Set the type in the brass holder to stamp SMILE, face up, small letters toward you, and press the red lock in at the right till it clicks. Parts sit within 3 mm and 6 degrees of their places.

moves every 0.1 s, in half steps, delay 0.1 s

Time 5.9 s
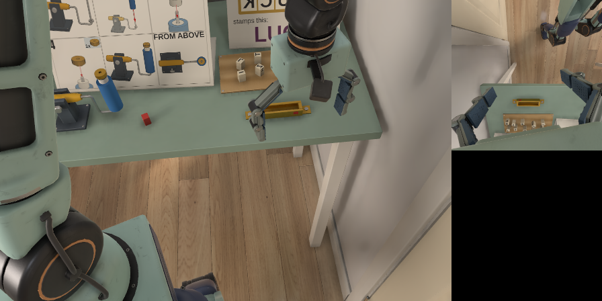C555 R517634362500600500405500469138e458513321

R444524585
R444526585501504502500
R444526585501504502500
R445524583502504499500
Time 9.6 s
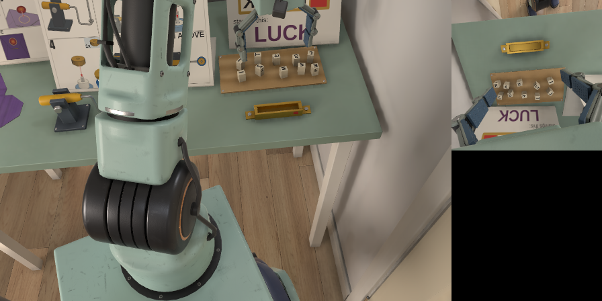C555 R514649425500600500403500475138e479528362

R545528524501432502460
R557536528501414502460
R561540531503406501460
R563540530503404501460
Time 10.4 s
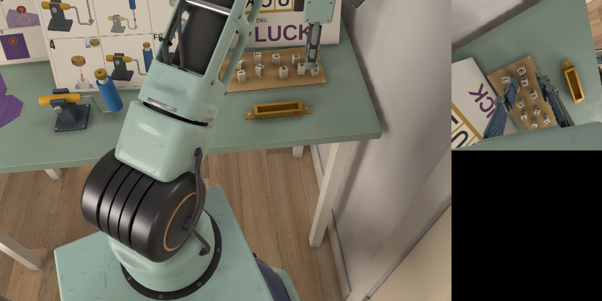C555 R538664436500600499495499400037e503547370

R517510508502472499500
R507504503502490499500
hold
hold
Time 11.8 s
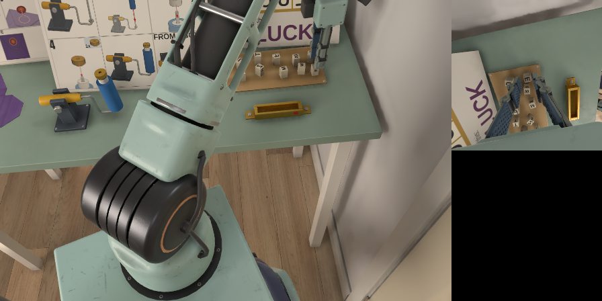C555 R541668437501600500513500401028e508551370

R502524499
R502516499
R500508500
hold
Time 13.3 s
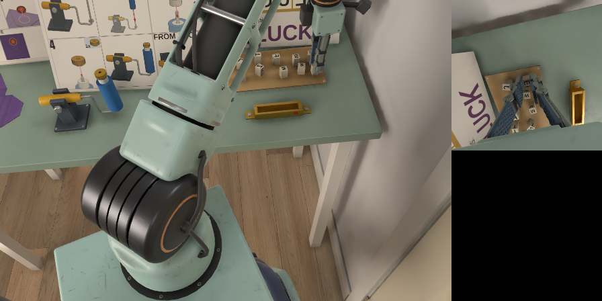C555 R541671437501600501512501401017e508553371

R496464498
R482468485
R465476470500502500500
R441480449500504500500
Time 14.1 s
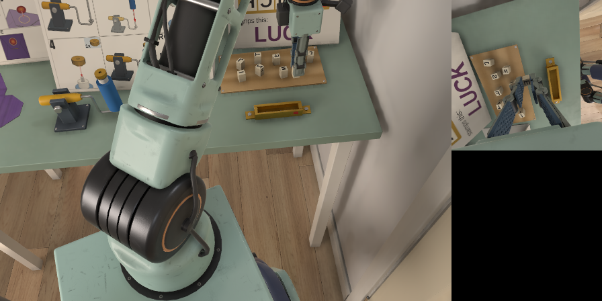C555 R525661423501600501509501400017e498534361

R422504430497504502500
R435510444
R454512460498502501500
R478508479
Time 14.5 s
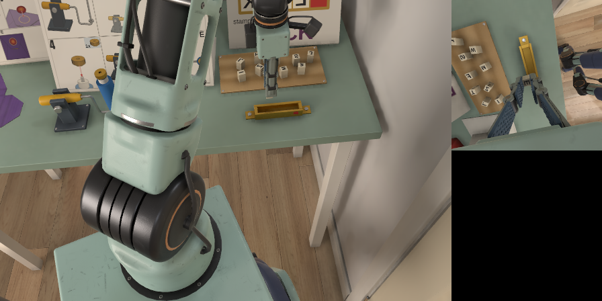C555 R508662409501600501506501400017e490525354

hold
hold
hold
hold
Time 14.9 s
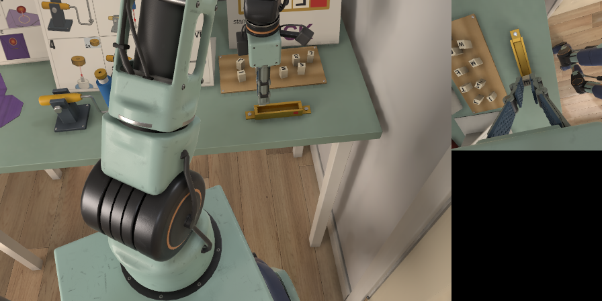C555 R506663406501600500505500400017e489524353

hold
R498512501
R498524501
R498528501
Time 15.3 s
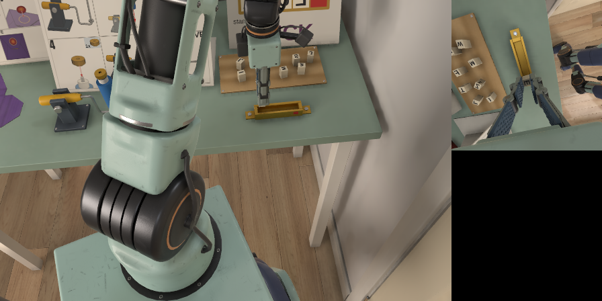C555 R505664406501600500505500400017e489525354

R500522500
R500518500
R500516500
R500516500
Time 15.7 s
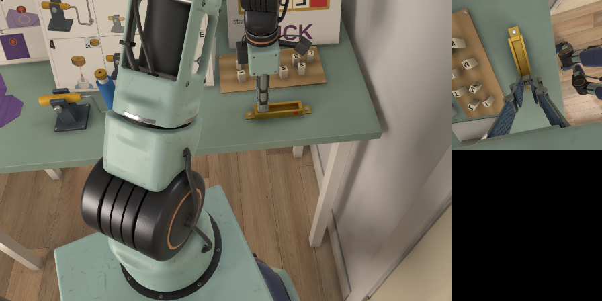C555 R505669406501600500505500400017e490527357

R498516501
R497510499
R497504499
R497502499
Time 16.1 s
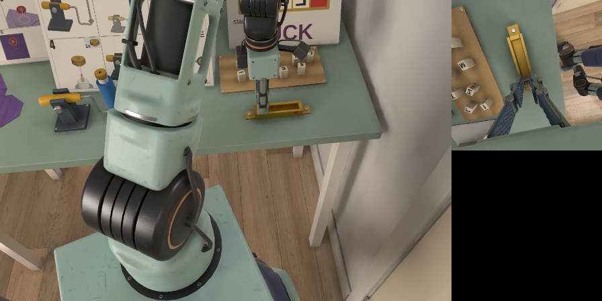C555 R505672406501600501505500400017e491529359

hold
hold
R497502499498500501511
hold
hold
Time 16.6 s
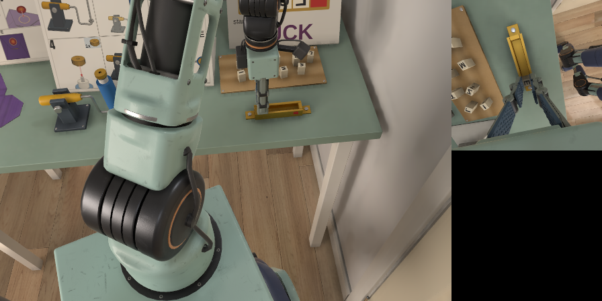C555 R505672406501600500505500400020e490529359

hold
R500492500
R500478500
R497470511501506502500
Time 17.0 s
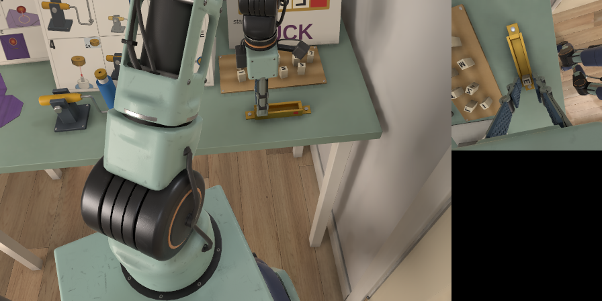C555 R504671406501600500505500400028e490529359

R493472530500516504500e488496500
R484478554500526507500
R475482578501536509500
R471486590502544511500
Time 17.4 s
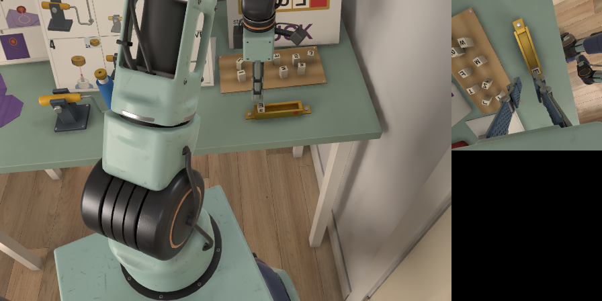C555 R502665415497600501491500400028e488528359

R470492593503546512500
R470498593505546511500
R471506595506546510500
R474512584505540509500
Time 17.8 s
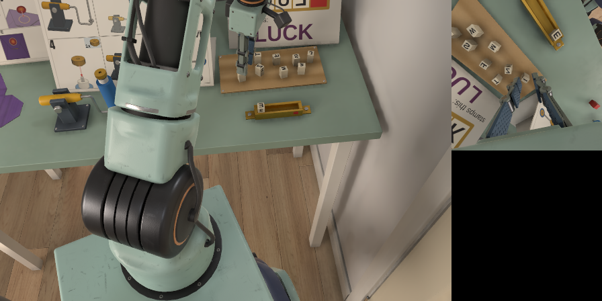C555 R496663435489599505457500410028e487535367

R480516564504530507500
R487514541505520504500
R496508516
R499502503503502501500
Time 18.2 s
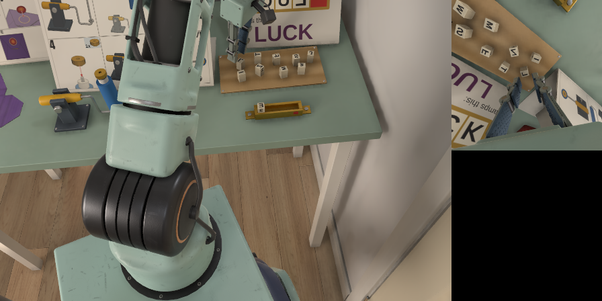C555 R492666448487599510440500420028e485542374

hold
hold
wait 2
R503500501
hold
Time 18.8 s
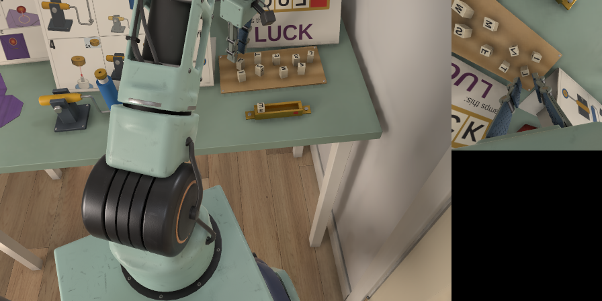C555 R492666448486599511440500420028e486542374

hold
hold
R502510499
R502520499500498500500
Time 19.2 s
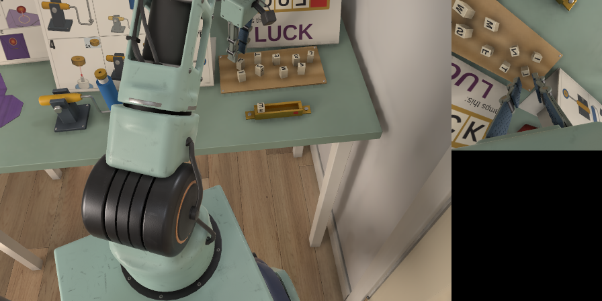C555 R492667448487599511440500420028e486542374

R500526500
R500522500
R500516500
R500508500500500500483
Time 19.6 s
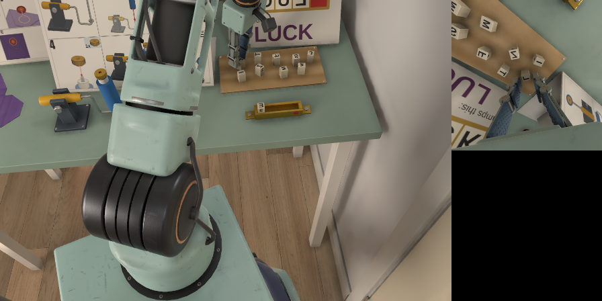C555 R492671448486599510441500420028e487545376

hold
hold
R500500500
hold
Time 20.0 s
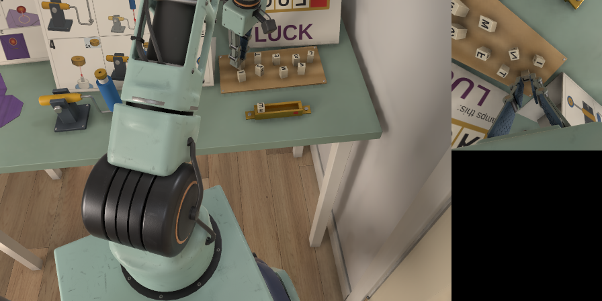C555 R492672448486599510441500419018e487545376

hold
R500498500500500500492
R500490500
R500480500
R500470500
R501464497500504500500
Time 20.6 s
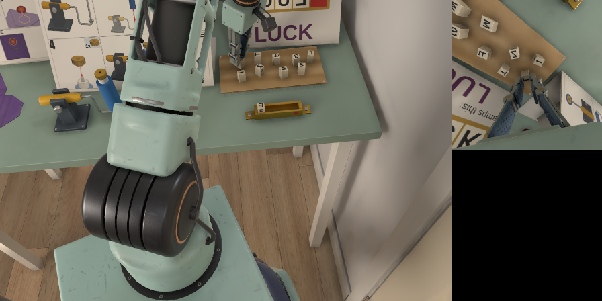C555 R492670448486599511441500420017e487544375

R505470490500518500500
R510482478500538500500
R516488465500560500500
R520488455497578499500
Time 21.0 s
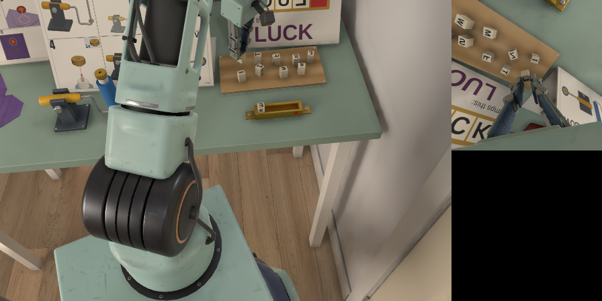C555 R493664445488598513429501429017e484539371

R523488449497590499500
R525490445499594498500
R527494444499596498500
R525494445497596499500
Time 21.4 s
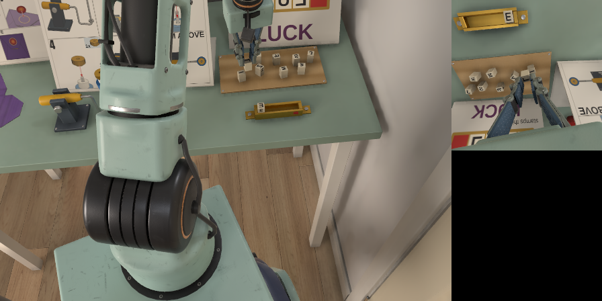C555 R498661434498598518401501486017e476530365

R525498445497596499500
R527498444499596498500e432496497
R527502444499596498500
R525504445499596498500
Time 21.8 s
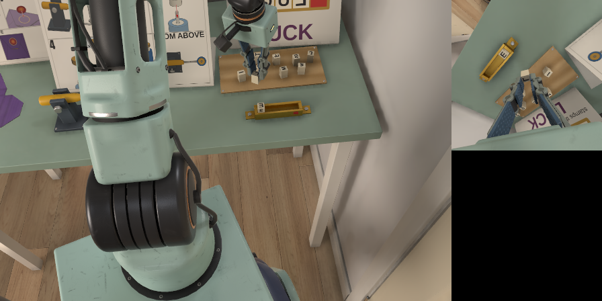C555 R504660422510598515417500556017e463527363

R525506445499594498500
R523506449499586498500
R518508461499568498500
R513510471497550499500
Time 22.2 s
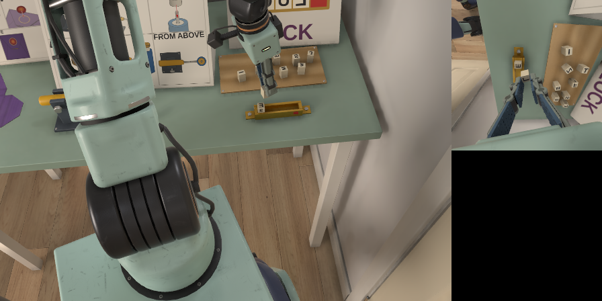C555 R509661411517598506472500596017e452530364

R507506484498526501500
R502502496500508500500
hold
hold
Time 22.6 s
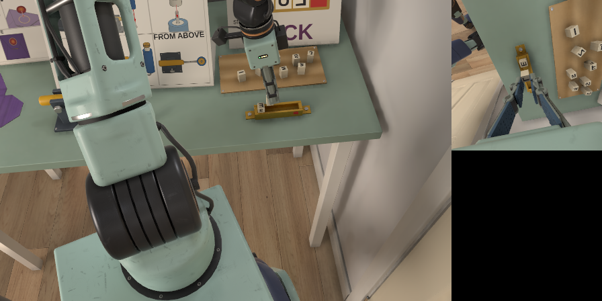C555 R511663407518598501495500600017e450532366

R496504500
R494508501
R496512500
R498516501
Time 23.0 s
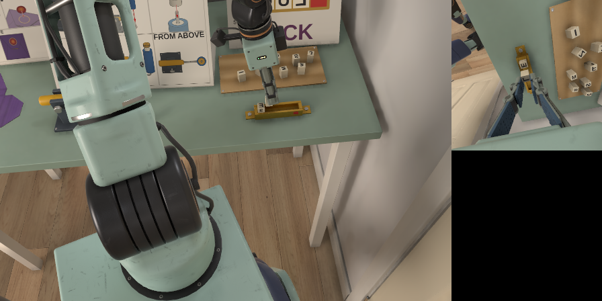C555 R510663407518598501495500600017e449533367

R500518500
R500518500503500501500
R500518500
R500516500
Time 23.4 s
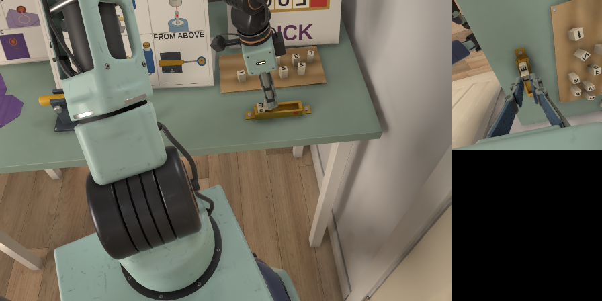C555 R510667407518598501495500600017e450534369

R498516501
R498516501
R497510499
R496504500
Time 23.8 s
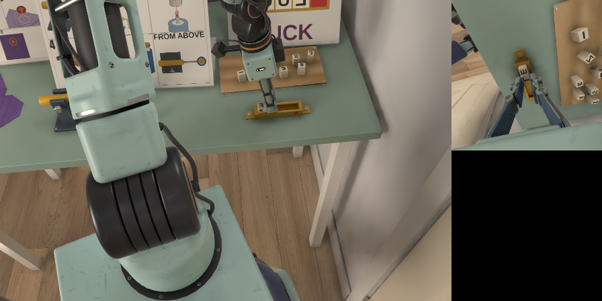C555 R510671407518598502495499600017e452536370

hold
hold
R497502499498500501511
hold
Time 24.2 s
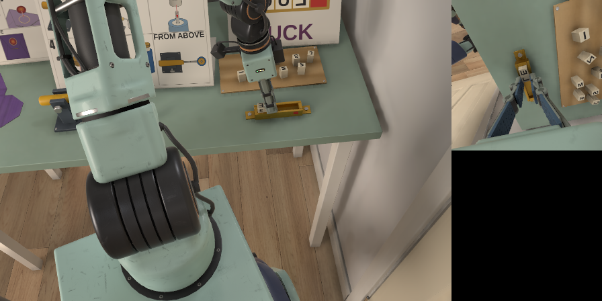C555 R509671407518598502495499600017e451536370

hold
hold
R500492500
R500478500
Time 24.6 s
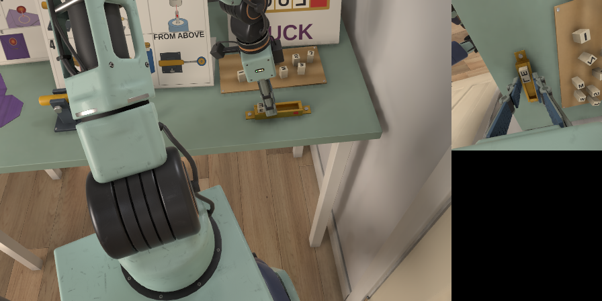C555 R509671407518598501495500600028e451536371

R497472507500490500500
R491474520501472502500
R483480534499448505500
R476482545498426508500
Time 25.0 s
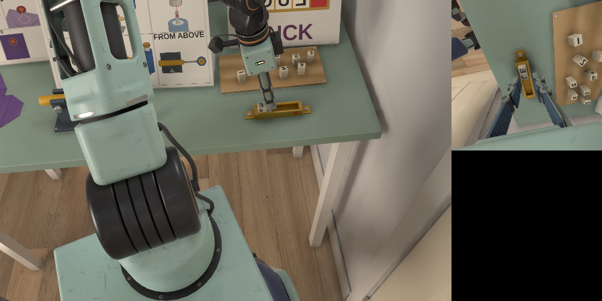C555 R508666409517598503485500599028e451533367

R471486553495412508500
R468488559495402508500
R466492560494400509500
R468496559493400507500e535516519
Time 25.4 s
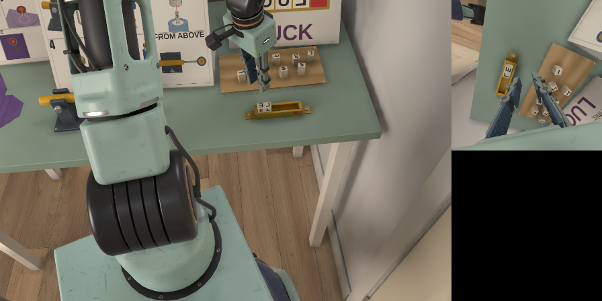C555 R502663420508599507429501570028e461530366

R468504559491402505500
R469510556492406502500
R475512548494418501500
R481514535496440500500
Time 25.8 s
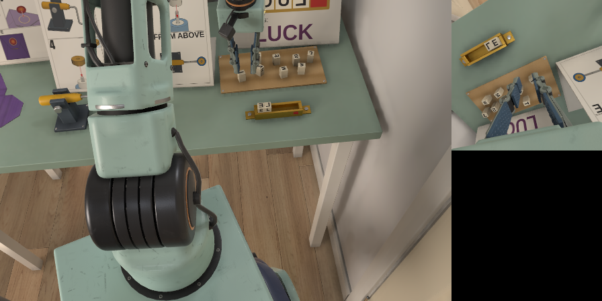C555 R495664433501600503400501503028e467535371

R486514523497460499500
R495508510
hold
hold
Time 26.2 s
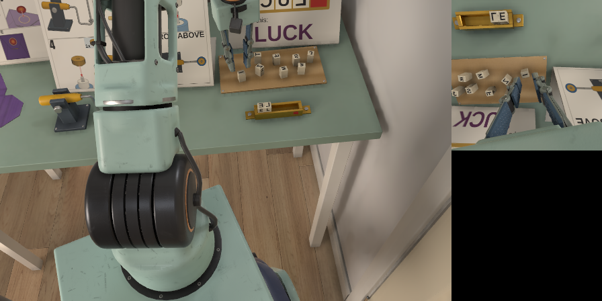C555 R492666438501600500404501472028e469540375

R500500500500500500500
hold
hold
R499512498500498500500
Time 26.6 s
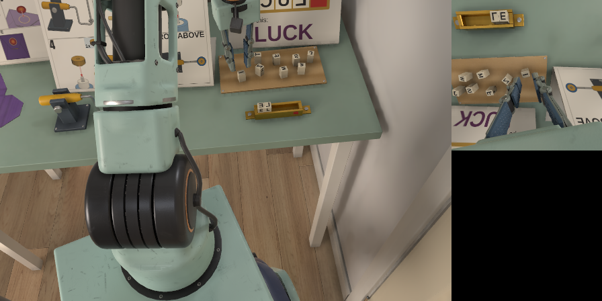C555 R493666438501600500404501472028e469540375

R501524497
R502528499500498500500
R500524500
R500516500
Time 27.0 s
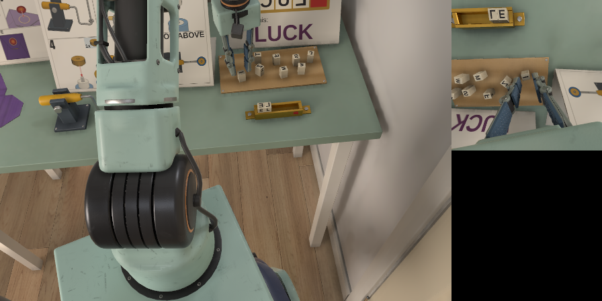C555 R493670438501600500404501471028e469542376

R500508500500500500483
hold
hold
hold
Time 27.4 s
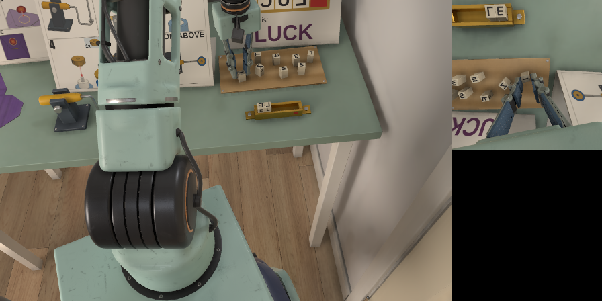C555 R493672438501600500404501471018e470543377

hold
R500490500500500500492
R500480500
R500470500
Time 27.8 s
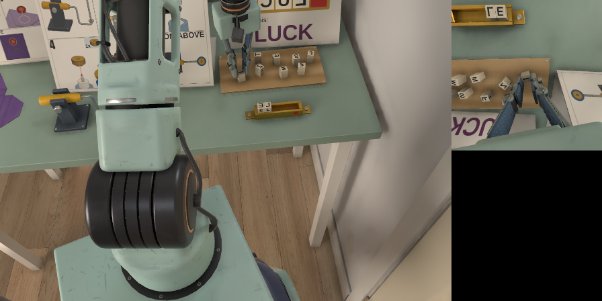C555 R493671438501600500404501471017e470542377

R502464499500504500500
R510468489500520500500
R516478476500540500500
R526484463500564500500
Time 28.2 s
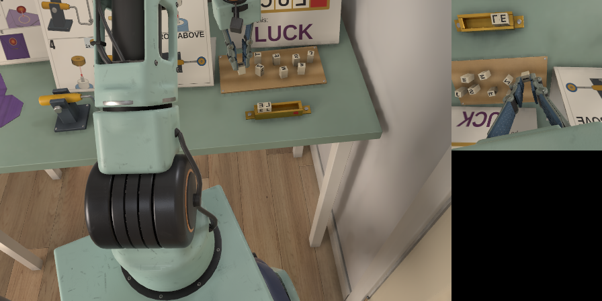C555 R493665437501600500403501477017e469538374

R536486452500582500500
R541488444500594500500
R542490442498598501500
R542494442498600501500
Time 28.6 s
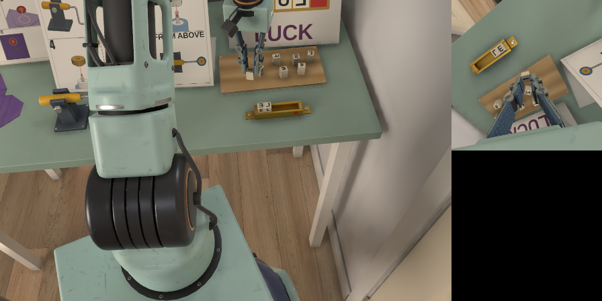C555 R501661427501600501406500534017e467533369

R542498442497602499500
R540502443499598498500e485498498
R538506447499590498500e488500500
R531510458500570500500e495504503
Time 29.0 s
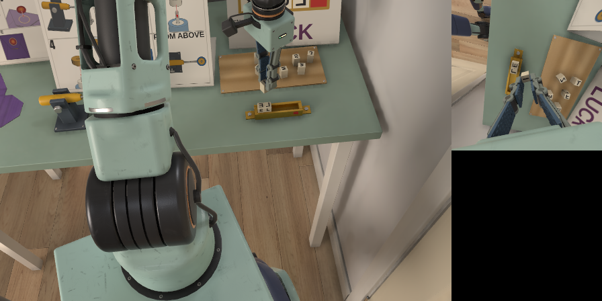C555 R510661414500600501456499590017e465531367

R522512470498550501500e499506505
R509508485497526499500
R503502493499510498500
hold
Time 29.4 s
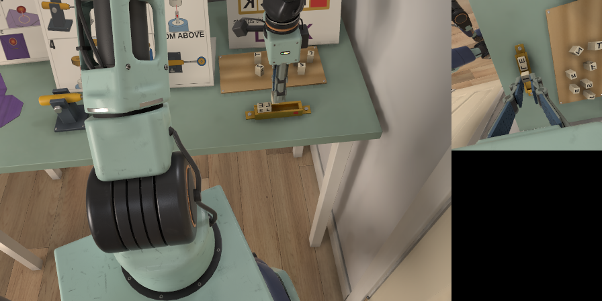C555 R514663407500600500494500600017e465532368

hold
R501510502
R500522500
R500524500
